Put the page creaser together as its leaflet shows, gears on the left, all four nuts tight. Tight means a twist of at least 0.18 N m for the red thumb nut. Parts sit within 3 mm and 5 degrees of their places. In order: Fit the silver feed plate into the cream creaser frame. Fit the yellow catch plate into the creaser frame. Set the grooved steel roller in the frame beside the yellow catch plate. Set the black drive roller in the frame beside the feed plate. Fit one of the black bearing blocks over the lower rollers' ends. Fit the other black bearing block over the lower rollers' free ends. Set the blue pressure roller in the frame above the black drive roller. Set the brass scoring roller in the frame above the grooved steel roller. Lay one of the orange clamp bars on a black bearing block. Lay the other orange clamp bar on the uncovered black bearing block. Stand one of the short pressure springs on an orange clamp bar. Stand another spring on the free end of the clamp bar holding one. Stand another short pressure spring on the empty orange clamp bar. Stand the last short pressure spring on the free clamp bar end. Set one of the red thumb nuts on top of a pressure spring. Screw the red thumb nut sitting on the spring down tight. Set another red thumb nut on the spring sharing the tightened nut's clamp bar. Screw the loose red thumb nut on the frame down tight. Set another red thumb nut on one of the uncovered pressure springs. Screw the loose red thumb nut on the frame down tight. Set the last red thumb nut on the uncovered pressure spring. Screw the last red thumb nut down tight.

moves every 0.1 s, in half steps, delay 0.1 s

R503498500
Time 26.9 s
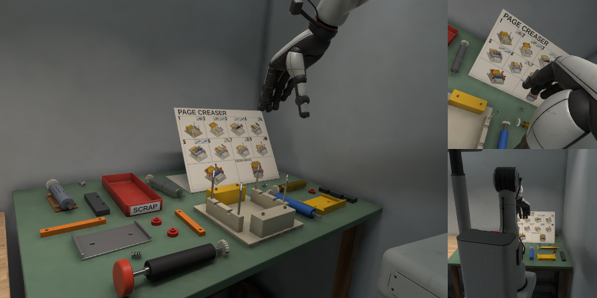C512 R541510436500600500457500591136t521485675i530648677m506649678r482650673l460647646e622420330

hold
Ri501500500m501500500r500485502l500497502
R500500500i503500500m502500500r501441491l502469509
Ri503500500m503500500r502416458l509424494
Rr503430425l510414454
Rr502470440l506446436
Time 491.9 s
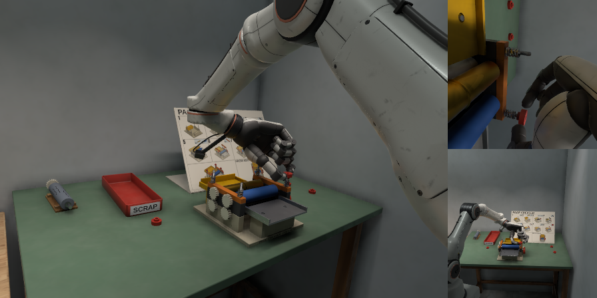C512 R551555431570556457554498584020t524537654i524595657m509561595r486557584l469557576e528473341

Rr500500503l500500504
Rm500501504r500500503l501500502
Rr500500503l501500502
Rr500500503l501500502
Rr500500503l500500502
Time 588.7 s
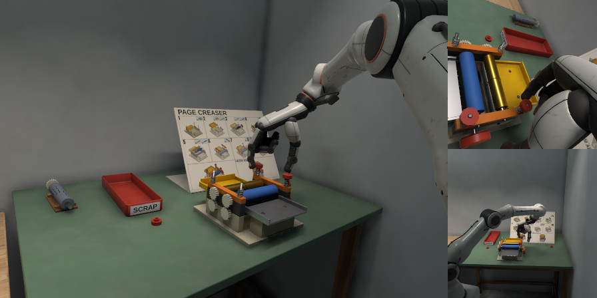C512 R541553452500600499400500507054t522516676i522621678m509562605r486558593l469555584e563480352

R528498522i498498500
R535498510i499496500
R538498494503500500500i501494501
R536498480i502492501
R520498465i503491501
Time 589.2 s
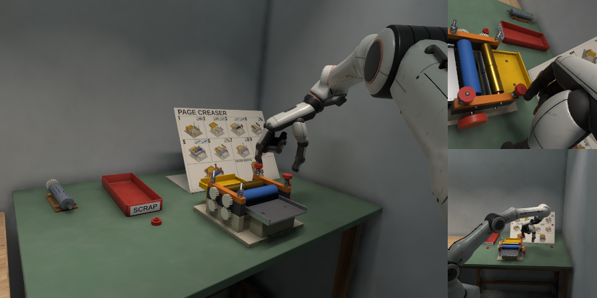C512 R549553455500600500400500508055t522516676i518622677m509562605r486558593l469555584e566487356

R502498456i503494500
R481498462
R464498477i501501500
R459498494i500503500
R461496508
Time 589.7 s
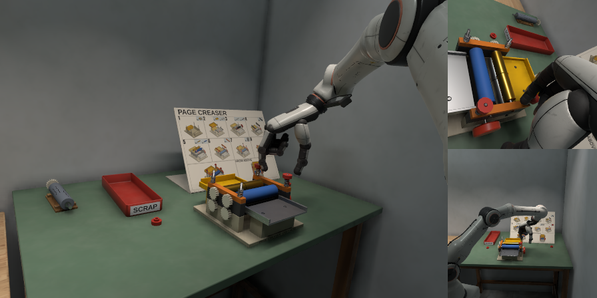C512 R548553447500600501400500508049t522516676i522611678m509562605r486558593l469555584e565476348

R464498520i498510500
R465498529t499503500i497503495
R471502528t500506496i497494484
R481508511t501511488i499499500
R484508501t502512479i500506507
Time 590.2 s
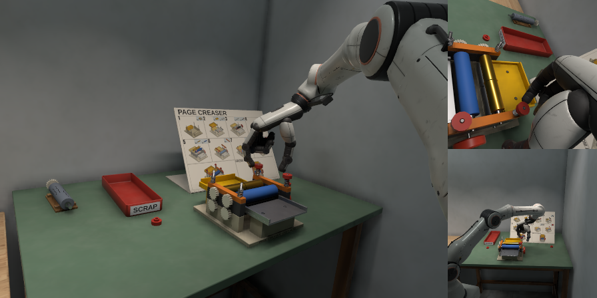C512 R538554452500600500400500507042t522521674i521608668m509562605r486558593l469555584e561481352

R486504499t500505488i500507509
R487504500t500503491
R490506500t500504496
R490506500
R491504498
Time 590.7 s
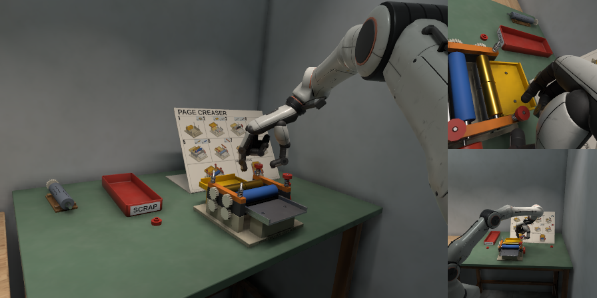C512 R535556453500600500400500508034t523533655i521616678m509562605r486558593l469555584e560481353

R493502499
R494500498
R497500498
Rt499498504i500495500
Rt500506502i501483499m500500497r500500497l501501497
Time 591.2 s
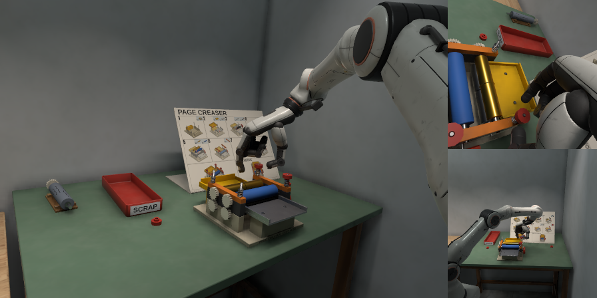C512 R533557453500600500400500508033t523535654i521616678m509562605r486558593l469555584e559481353

Rt500500499i500496496m499500500r500499500l501500500
Rt501499497i500496486m500500501
Ri501496480m500500502r500500502
Rt500499500i502492484l500500501
Ri501497493
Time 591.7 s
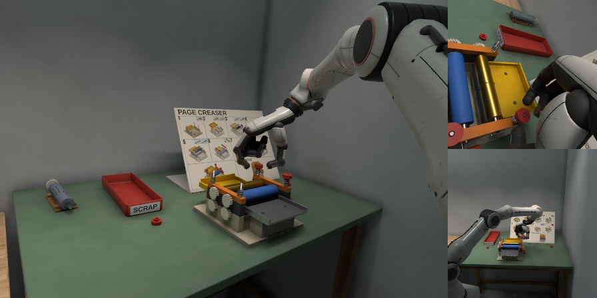C512 R533557453500600500400500508026t524534654i523601660m509562605r486557594l470555584e559481353

Ri501497498
Ri500497500
Rt500501500
Rt501505500i500496500
R500498497500494500500t501505499i501497499m500500499r500500499l500500499
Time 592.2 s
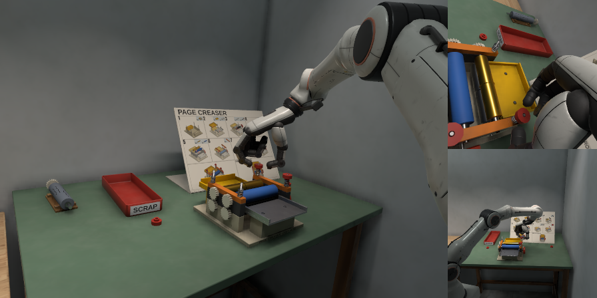C512 R533557453500600500400500508023t523535655i524596657m509562605r486557594l470555585e559481353

R500498497500486500500t500501500i500498500m499500500r500499500l501500500
R498500499500482500500t500500499i500498499m499500500r500500499
R498502499500482500500t501506498i501492497m500500497r500501497l500500498
R500502497498480499500t500499500i500499500m501500501r500501500l499500500
R500500497498480499500t501504499i501496499m501500499r500500499l500500499
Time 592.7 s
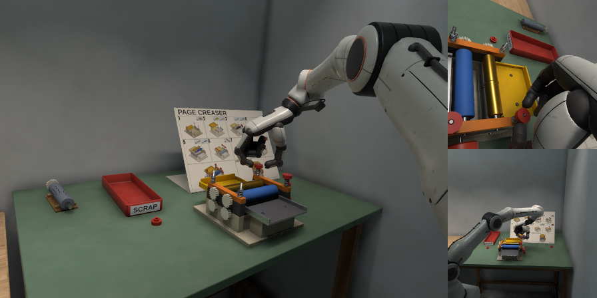C512 R533557453500600501400500494013t524541653i525590654m508561603r486557592l470556583e559487356

R498500499499482502500t500498502i499503502m500500502r500500502l501500501
R500500497499484502500t500500501l501500501
Ri499503501
R500500497498498499500
R500498497
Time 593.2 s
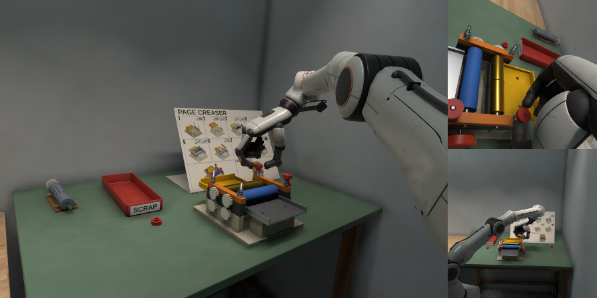C512 R533558453499600500402499480016t524540654i524593656m509561605r486558594l470555585e559496361

Rt500503500i500498500
Rt500506500i500495500
hold
Ri500495500
Rt500497500i500495500
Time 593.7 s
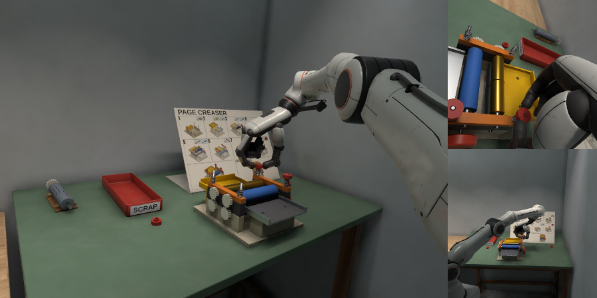C512 R533558453500600500402500480009t524545655i525589657m509561605r486558594l470555585e559497362

Rt501502498i501495498m500501499r500500499l500500499
Rt501509495i502489494m500500496r500500496l501500496
Rt502516493i503484491m500500495
Rt502515494m500500495r500500496l501501496
Rt502515494i503484492m500500495r500500496l501501496
Rt502517493i503482491m500500496r500500496
